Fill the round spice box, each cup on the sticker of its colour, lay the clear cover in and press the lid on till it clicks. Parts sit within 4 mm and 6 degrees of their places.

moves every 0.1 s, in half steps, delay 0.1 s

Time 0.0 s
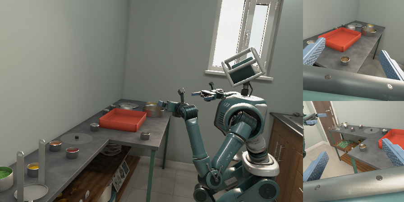C511 R588569667419506442442496581110e702589682 L529565560468507594594513531110e576629491

hold
Re496514501
Re487534503
Re481548504
Re479552503
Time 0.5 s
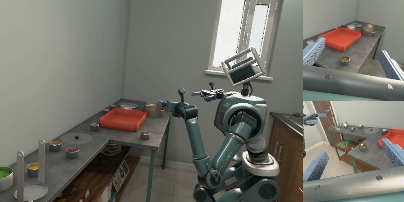C511 R588569667419506442442496581110e701592683 L529565560468507594594513531110e576629491

Re477550503
Re472552504
Re470550503
Re473540502
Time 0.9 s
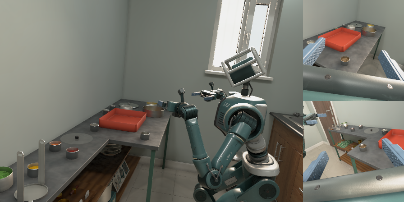C511 R588569667419506442442496581110e696603683 L529565560468507594594513531110e576629491

hold
hold
hold
R481504504501506496497 L493510496497492495500
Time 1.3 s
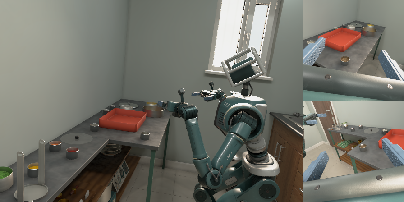C511 R588569667419506442442496581110e692608683 L529565560468507594594513531110e576629491

R459510507502510490490 L482522489494480490500
R438516510506516485500 L471536483492468484500
R421520514507524481492e475426560 L464548479489458477500
R408524515508528477500e460408571 L459556476486452474500
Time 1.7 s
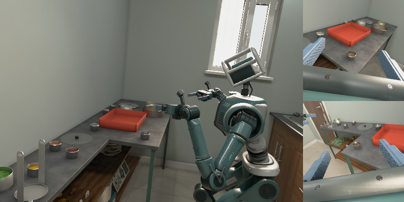C511 R575572669414517453452499588092e690597693 L523572557449517584586505551110e579629487

R404526516508532475490e443396573 L456560471484448471500
R405528512508532475500 L456560469484448471500
R408528506508532475495 L460558470484450471500
R412530505507536471500 L462560468484448471500e474484506
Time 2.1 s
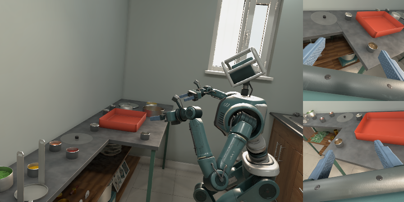C511 R557577671411534471469501595079e679581705 L515584551430536561565498576110e580626484

R412530505506542468500 L461562466484446471500e465486516
R421530502502546466500 L464558469484450473500e463482516
R431530496500548465500 L470550472485456476500e463468499
R446526493502542467500 L477538478490466481500e470462487
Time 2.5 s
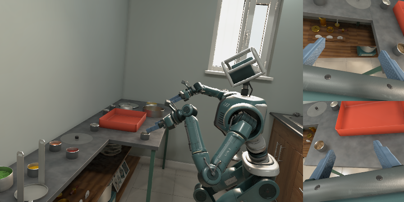C511 R538585671419559501503503600078e641569716 L506597544422558523528498596110e571621485

R461524491501536471500 L485526484493476488500e479466485
R476520490499528477500 L494512490496488493500e490478491
R485514492499518485500 L499504496499496498500e497492497
R493508496500508492500
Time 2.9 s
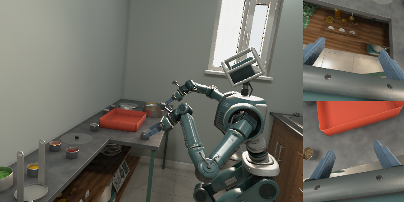C511 R532589670432571516524500597078e621565713 L504601541424564512516500599110e568616483

L500500502
hold
hold
hold
B502502502
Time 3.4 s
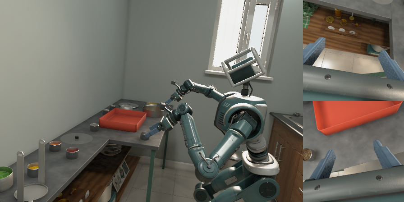C511 R531590669433572517525500597078e620565713 L504601542424563512516500599110e568616483

B507507506
B513514510
B519520514
B523525518
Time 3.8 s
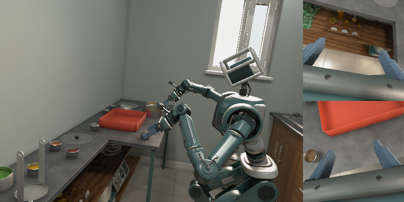C511 R525590664433572515522500597078e614565710 L500601536423563511514500599110e566616480

B527529522
B530533525
B533535527
B534537527
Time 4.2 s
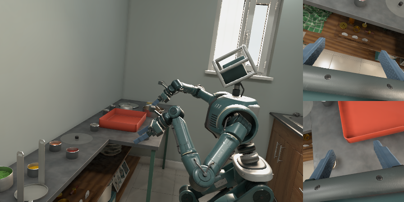C511 R505590645432572511516500599078e593565699 L489601516423563506507500600110e560616466

B533536527
B532536526
B530533525
B528530522
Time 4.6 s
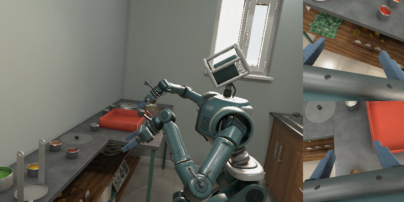C511 R483590622431572505508500600078e566565682 L478601491423563499499500600110e552616447

B524525519
B519520515
B513514511
B507508507
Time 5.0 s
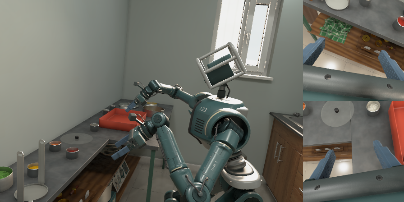C511 R470590605431573502502500600078e547565668 L471601474423564495494500600110e547616433

B504503503
B510503505
B521507512
B534511519
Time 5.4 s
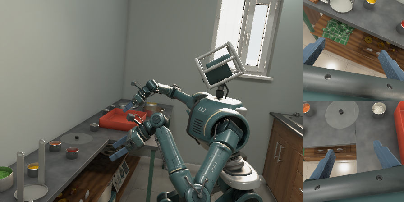C511 R466590601431572500501500600078e542565665 L469600471423563494492500600110e546616429

B545515525
B554518529
B559521533
B560521534
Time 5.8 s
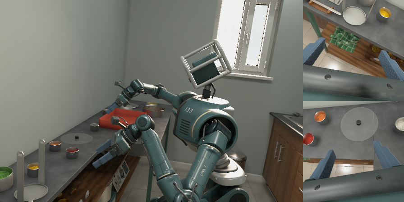C511 R441590583431572495493500600078e516565654 L455601453424563488485500599110e536616420

B558521533
B555519531
B548517527
B539513522
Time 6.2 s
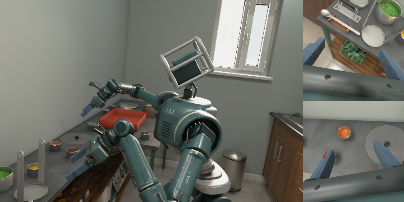C511 R413590558432573488483500599078e480565636 L440601430425564481475500597110e523616405

B527509516
B516505509
hold
hold
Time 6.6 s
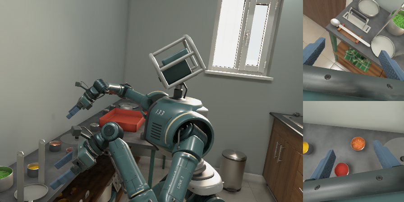C511 R402590547433573486479500598078e463565625 L434601420426564478471500596110e518616396

hold
hold
hold
hold
R496506499503492495500
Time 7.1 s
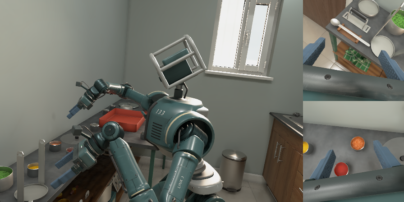C511 R403590547433572486479500598078e463565625 L434601420426563478471500596110e518616396

R491514496505484489500
R483524494509474482500
R479532493512464474500
R477538492516456469500
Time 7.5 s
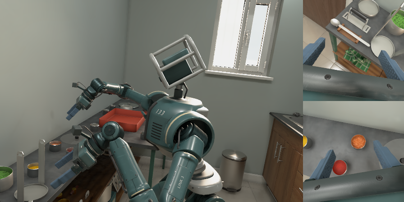C511 R400594546443580480465498594078e461566624 L434601420426563478471500596110e518616396

R475540492516452467500
R475540494520452468500
R475540494524452471500
R476538496527452474500
